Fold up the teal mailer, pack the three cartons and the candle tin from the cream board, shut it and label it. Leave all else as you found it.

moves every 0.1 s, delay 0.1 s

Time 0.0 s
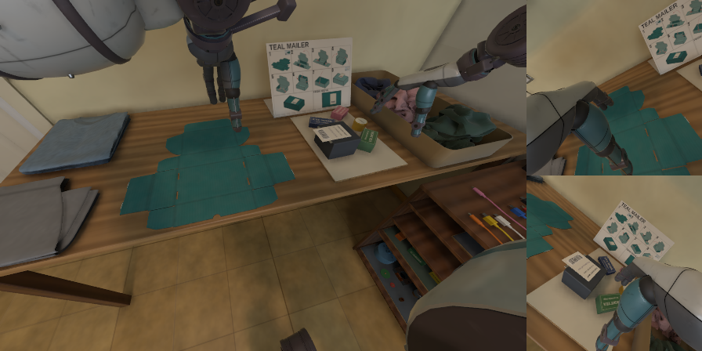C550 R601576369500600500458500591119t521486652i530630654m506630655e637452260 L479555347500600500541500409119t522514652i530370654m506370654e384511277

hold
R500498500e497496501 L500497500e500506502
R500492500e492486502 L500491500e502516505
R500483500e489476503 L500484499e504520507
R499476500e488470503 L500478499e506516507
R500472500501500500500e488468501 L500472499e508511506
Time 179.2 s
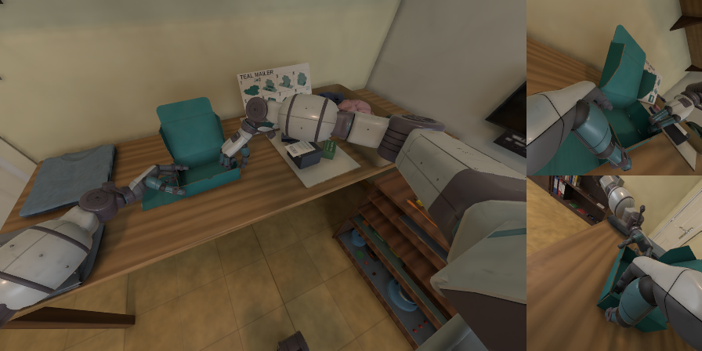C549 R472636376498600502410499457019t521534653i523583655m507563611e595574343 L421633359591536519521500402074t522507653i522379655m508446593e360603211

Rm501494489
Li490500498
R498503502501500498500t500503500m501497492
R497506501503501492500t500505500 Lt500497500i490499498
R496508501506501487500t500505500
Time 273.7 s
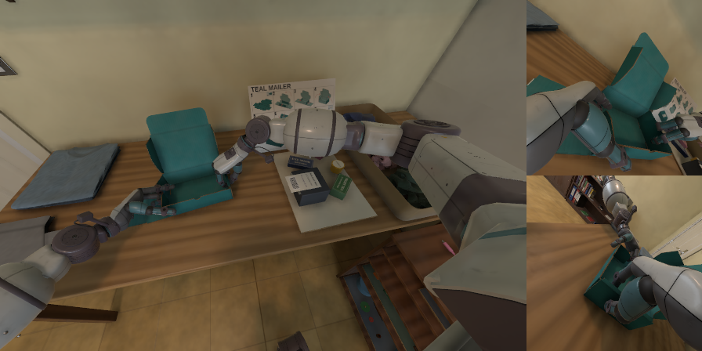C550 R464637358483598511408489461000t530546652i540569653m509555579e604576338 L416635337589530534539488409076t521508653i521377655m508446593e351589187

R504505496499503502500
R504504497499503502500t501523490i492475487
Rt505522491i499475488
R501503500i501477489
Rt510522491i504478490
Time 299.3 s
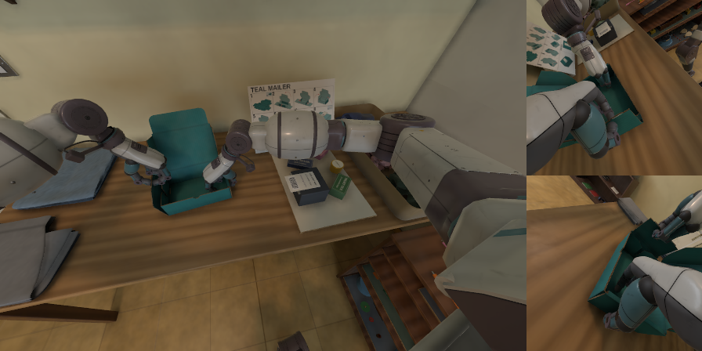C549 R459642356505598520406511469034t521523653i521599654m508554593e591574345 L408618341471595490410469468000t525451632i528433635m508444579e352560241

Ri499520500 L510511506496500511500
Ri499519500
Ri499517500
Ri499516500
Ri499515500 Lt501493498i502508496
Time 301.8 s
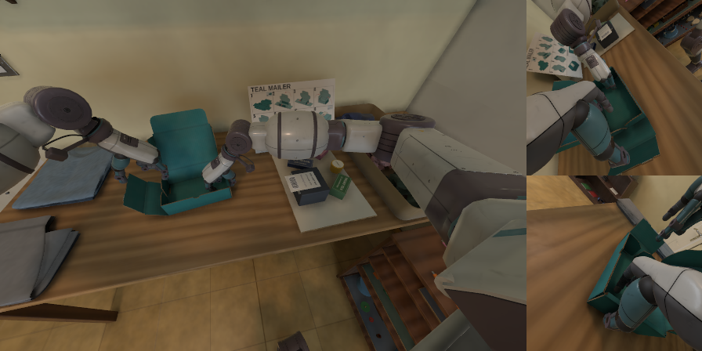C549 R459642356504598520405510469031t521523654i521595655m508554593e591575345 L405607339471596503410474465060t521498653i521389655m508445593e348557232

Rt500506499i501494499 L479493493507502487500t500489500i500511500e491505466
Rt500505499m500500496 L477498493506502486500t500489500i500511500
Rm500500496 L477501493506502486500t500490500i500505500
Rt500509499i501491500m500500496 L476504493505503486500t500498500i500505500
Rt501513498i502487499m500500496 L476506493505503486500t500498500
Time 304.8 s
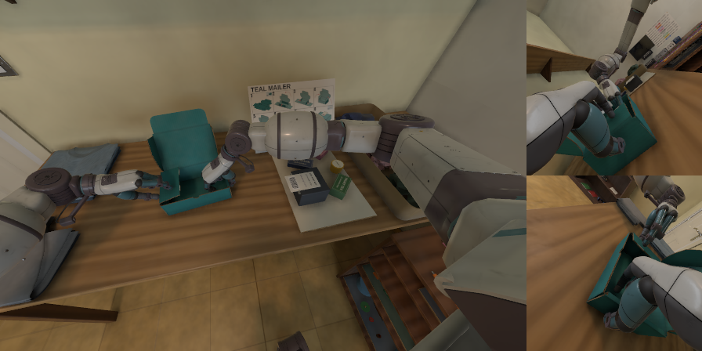C549 R458642356504598520405510469031t521524653i521595654m509556579e591575345 L410627339548581532419555482031t522477653i522407654m509445593e351586211

hold
Li500499500
L501504502498499504500t499497500i500503500
L502506503497498507500t500497500
L503506504496498509500t501488499i502512499m500500498
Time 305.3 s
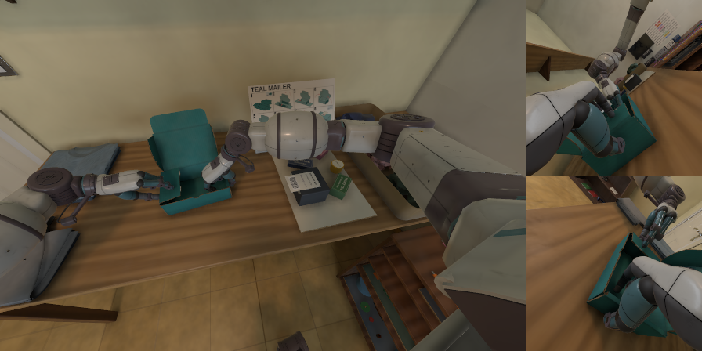C549 R459642356504598520405510469031t521524653i521595654m509556579e591575345 L410628339546583532417553480030t521476653i521406654m509445593e351586211

L502507504496498510500t501484497i502518497m500501496
L501507503497499510500t501490498i502512498
L501507503497499509500t500495500i500504500m500500496
L501508503497499508500t500499501i500498501
L502509503497498508500e497488506
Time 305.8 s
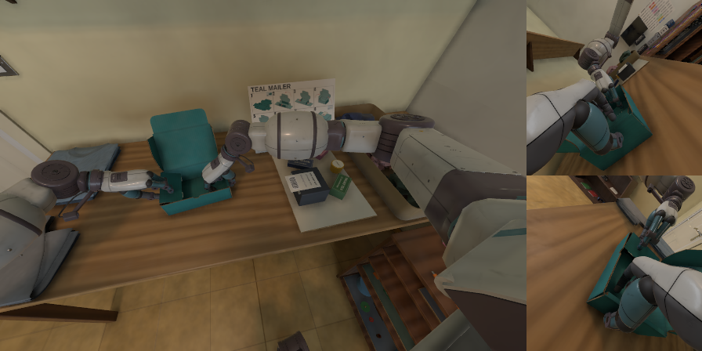C549 R459642356504598520405510469031t521524653i521595654m509556579e591575345 L411630340530591528410537475015t522467652i523416654m509446587e349580214

L502513503496498510500t500497500i500502500
L502515504495498513500t500497500i500503500
L502516504495498513500t500499500i500501500
L502515504495497512500i500499500m500500506
L501512503496497512500t500494499i500504499m500500504
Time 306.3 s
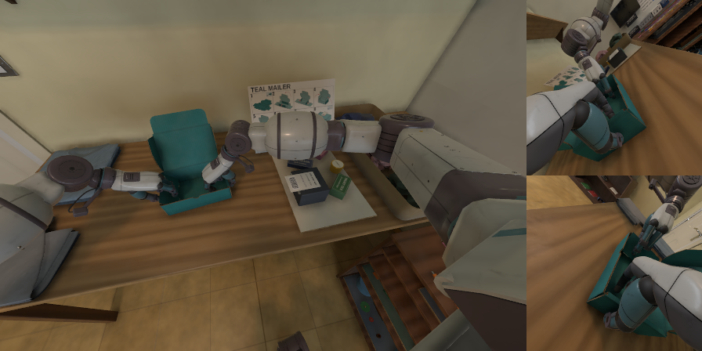C549 R458643356504598520405510469031t521524653i521595654m509556579e591575345 L411636341512597523406519470016t522467653i523416654m509446586e348576217

L500512502496498511500t501488498i501510498m500500502
L498511502t502479494i503520495m500500497
L496508501t503472491i504525492m500500497
Rt501512498i502486499 L493506500500500498500t503472491m500500497
L491505499500501496500t504471490i504522492m500500497
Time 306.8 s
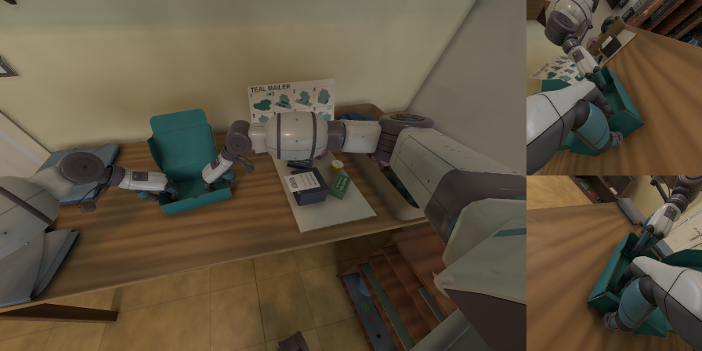C549 R458643356504598520405510469031t521524653i521596654m509556579e591575345 L410638341499598519406506468010t521464652i524422653m509443587e348572221

L489504498500501495500m500500497
Rt501513498i502485499 L488503498500500495500t504473491m500500497
Lt503474491i504523492m500500497
L491503499
Rt501507499i501490500 L493502500
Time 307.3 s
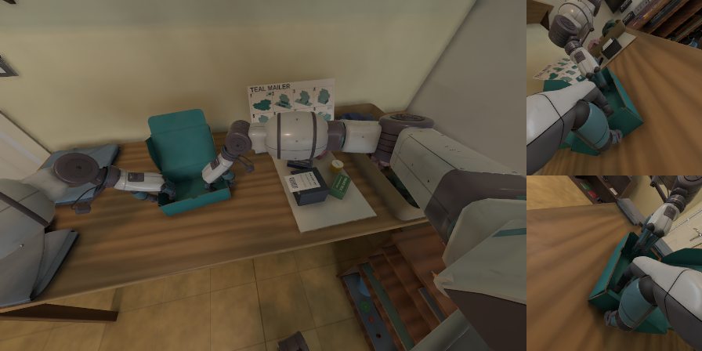C549 R458643356503598520405510469026t521528653i522593654m509556579e591575344 L409637340502598520405508468010t522460652i524421654m508438585e347572219

Rt501504499i501494500 Lt503474491i504526491
Rt500501500i500498501
Rt501500500i500500501m500499502
Rt500499500i500501501m500499503 L493501501
Rt500499500m500499505
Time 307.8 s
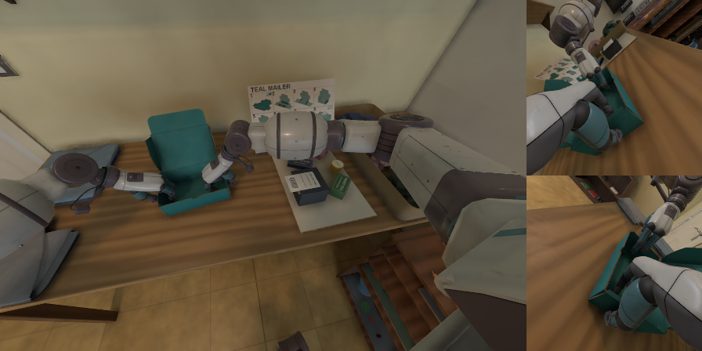C549 R458643356504598520405510469025t522527653i522590653m509555580e591575345 L409637340503598520406509468010t522460652i525421654m508438584e347573219

Rm500499505
Rt500498500m500500505
Ri500501501m500500504
Rm500500504
Rt500497500i499503501m500500506
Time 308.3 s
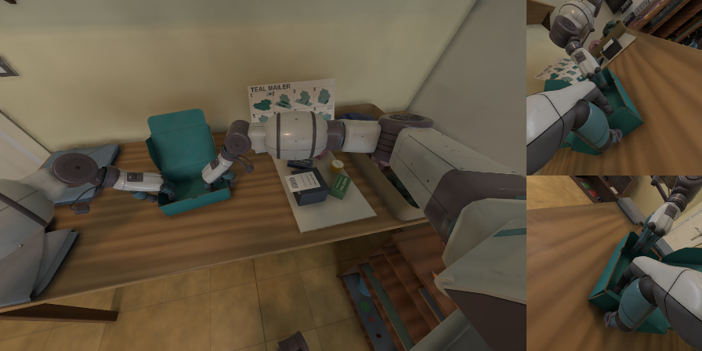C549 R458643356504598520405510469027t521525653i522590653m509555587e591575345 L409637340503598520406509468010t522460652i525421654m508438584e347573219

Rt500498501i499504502 L494501500501501495500
L493500500503502490500e500507489
Ri499505502 L491500500504502486500e500511486
L491502499505502485500e501514486
L492506500504501488500t502472490i503526490
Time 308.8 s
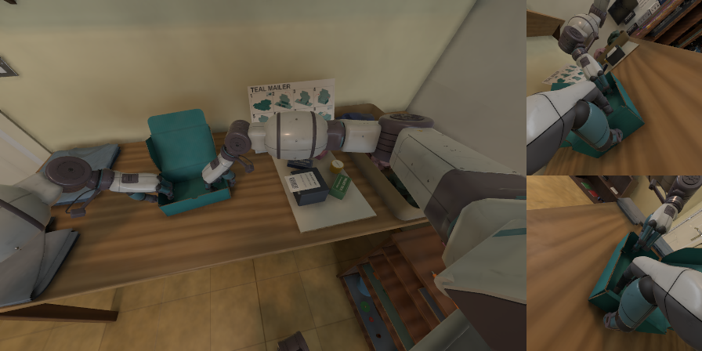C549 R459642356504598520405510469029t521523654i522590654m509554592e591575345 L408636340516596524407523472008t523459652i525423654m508439583e348576216

Ri499506502 L494510500m500503500
Ri499507502 L495514501
L496516501499500499500
Ri499507501 L496519501498500500500
Ri499507500 L496521501498499501500
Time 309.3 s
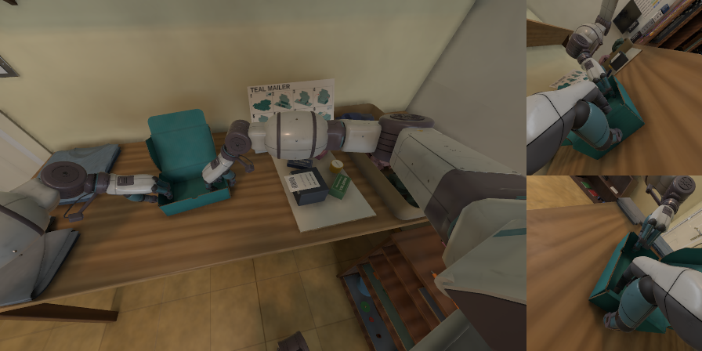C549 R458642356504598520405511469030t521523654i522592655m509554592e590575345 L407637340520595526408527473007t522459652i524423654m508439582e348578215

Ri499508500 L496522501
R497503503499500500500 L497504503500500498500t502473490m500503500
R497503503 L497504503500501497500
hold
Ri500502500 Lm500502499
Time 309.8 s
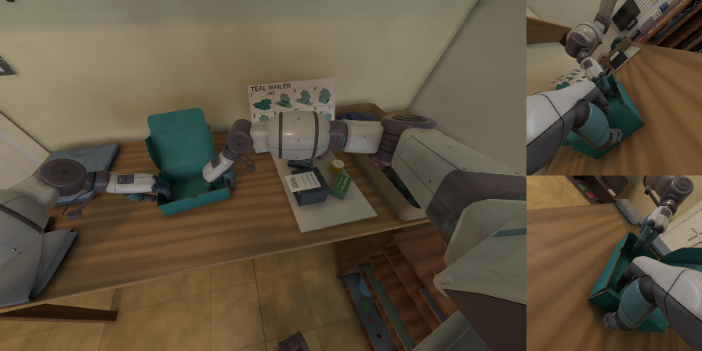C550 R459642355502598519405508470032t521523654i521596655m509555592e593575343 L408636339518595525407525473006t522459652i524424654m508440581e348577214

R501503500501500498500i500502500
R501508501501500497500i500501500 L499504499
R502516501501499496500i500499500 L499503497501500496500t503472490m500503499
R503520501501499495500 L500506496501499495500
Ri500499501 L500511497
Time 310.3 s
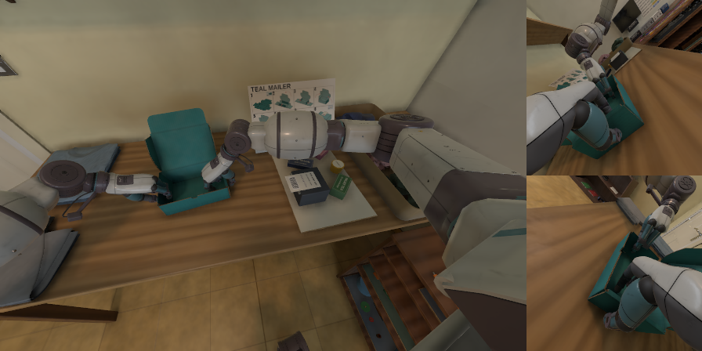C549 R458642356504598521406510469032t521523654i521596654m509555592e591575344 L408637339520594526408527473005t521458652i524424654m508442579e348578214

R505520502i500498501 L500514498
L501517499499501499500
Ri500497501 L501519499498501500500
L501522499498500500500
Ri501495500 L501523499498500501500e501503501
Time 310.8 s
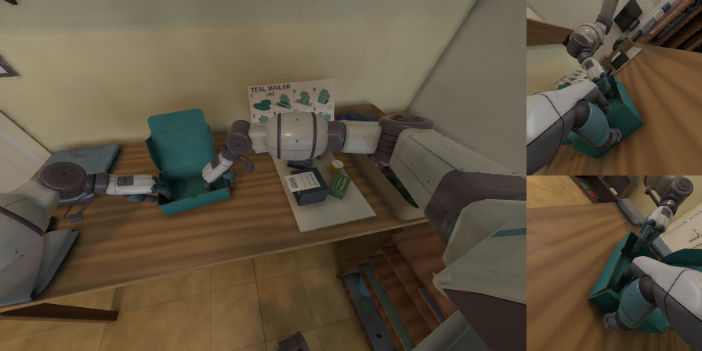C549 R458642357503598521405509469032t521523654i521597655m509555592e591575345 L407637340519595526408527472004t521458652i524424654m508442578e348579215

Ri501495500 L501524499497500502500e501501502
Ri501494500 L502525499497500502500
R503520502500500494500i501493500 L502526499497500502500
L501526499497500501500
Ri501492500
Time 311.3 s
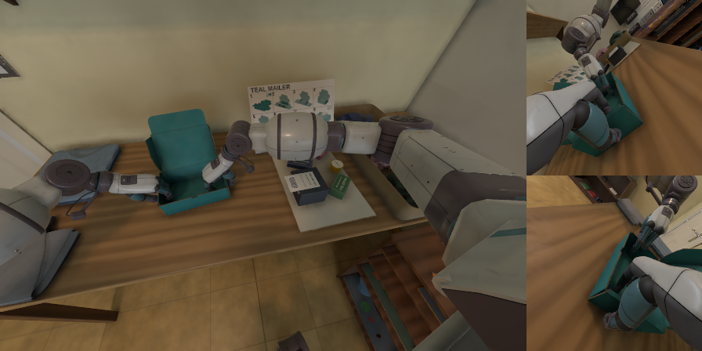C549 R458643357502598521405509469032t521523654i521596655m509555592e591576345 L407638341512596524407519470002t521457652i524427653m508442577e347575217

hold
Ri501492500 L501526498499501498500
Ri501491500
hold
Lt503478492i503518492m500501501
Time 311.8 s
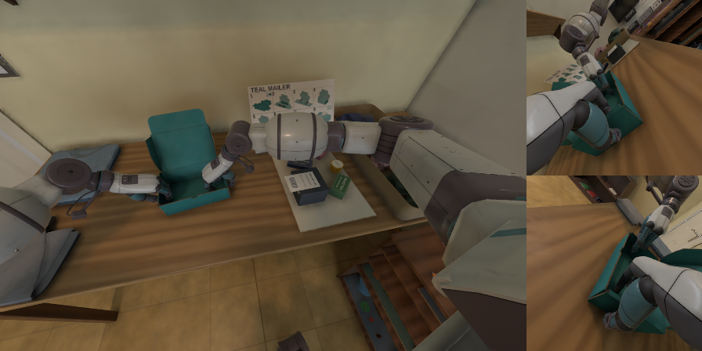C549 R458643357502598521405509469031t521523654i521595655m509555592e591576345 L407638340511596524406518470002t521457652i524428653m508442577e347575217

Ri502491500 Lt501491497i501508497
Ri502490499 L500526498498500498500t500501500i500499500m500500501
L499525498
L498525497498500499500i500499500
Ri502489499 L498525497498500500500t500499500
L498525497498500502500t501499501i499497501m500503513
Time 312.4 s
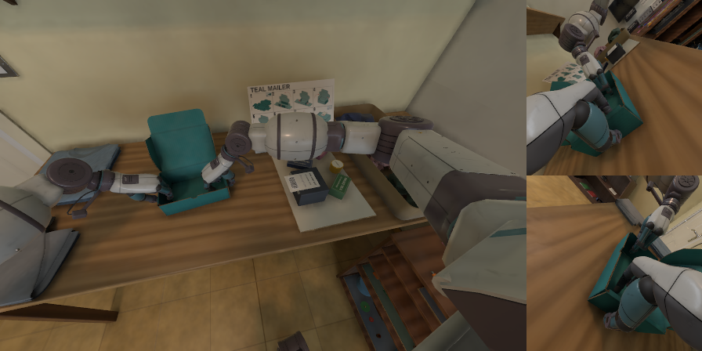C549 R457643357502598521405509469032t521523654i521595655m509555592e591576345 L407638340510597523406517469007t520461652i524425653m508442576e347575217

Ri502488499 L498525498498500501500t502488497i501508498m500503515
L498524497498500500500t503477493i503519494m501502511
Ri502488500 L499523498t504473489i505525490m501501506
Ri502488500 Lm500500503
Lt504474490i504524490m500500502
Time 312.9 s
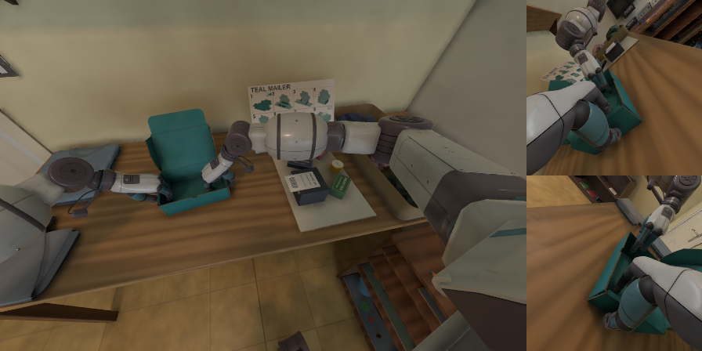C549 R457643357502598521405509469031t521523654i521594655m509555592e591576345 L407638340507597523406515469001t521457652i526427653m509443578e347574218

Ri502488499 L499522498m500501502
Ri502487499 L499520498m500502501
L499518498m500502501
L499516498
L499513498
Ri502487498 L499511498
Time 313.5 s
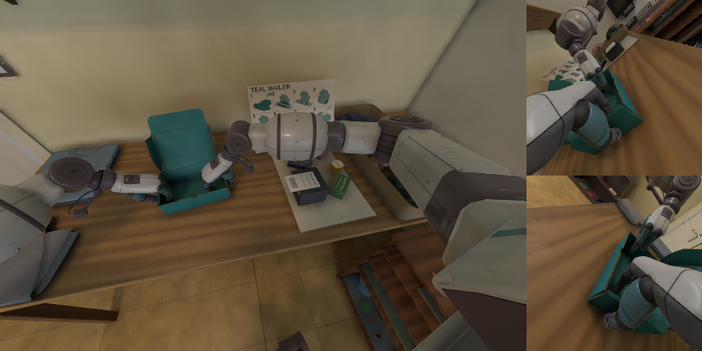C549 R457642356502598521405509469031t521523654i521594655m509555592e591576345 L407638340507597522406514469001t521457652i526428653m509442578e347574217

L499509498
L499508498
L499507498
hold
hold
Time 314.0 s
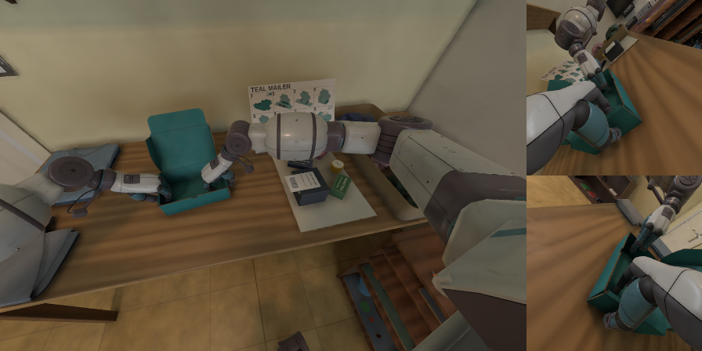C549 R457642356502598521405509469030t521523654i522593654m509555592e591576344 L408638339507597522406514469000t521457652i527433652m509442578e348574217

Lt504473490i502516493
hold
L499510498
Ri502488499 L499515498
L500520498t504474490i500518492
L500524498499500500500e501504500
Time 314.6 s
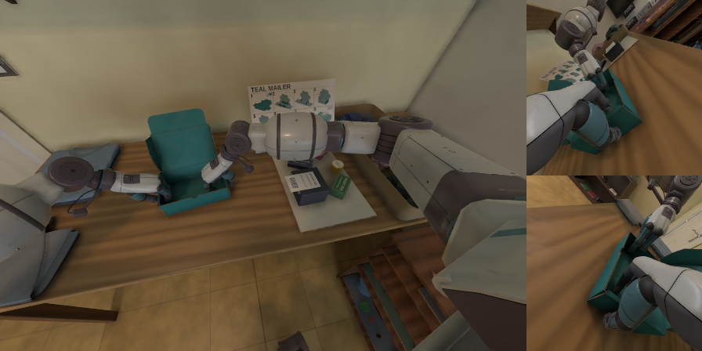C549 R457643356502598521405509469031t521523654i521593654m509555592e591576345 L407638340507597522406514469000t521456652i528433652m509442578e348574217

L500526498498500501500e502506502
L500527499498500501500e502506502
L500527499497500501500t502486495i501510496m500501501
Ri502487500 Lt500499500i500501500m500500501
Lt501501500i501500500
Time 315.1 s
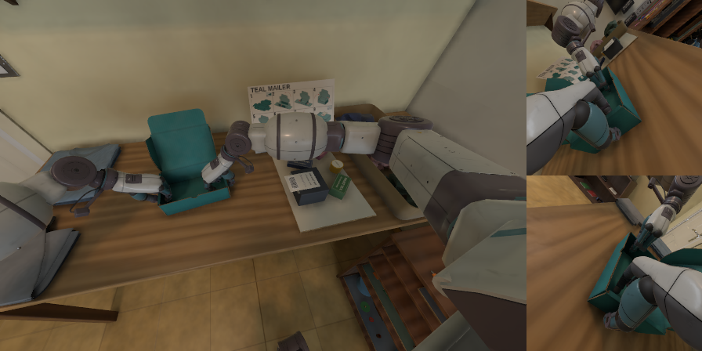C549 R457643357503598521405509469030t521523654i522593654m509555592e591576345 L407638340503598521406510467000t520456652i525432652m509442577e347572219

L499526499499500500500t501500500i501499500
Ri502490499 Lt500499500i500498500
Ri502491499 L498524498m500500502
Ri502492499 L498524498498500499500t500501500i499496501m500500503
Lt501501499i500498500m500500504
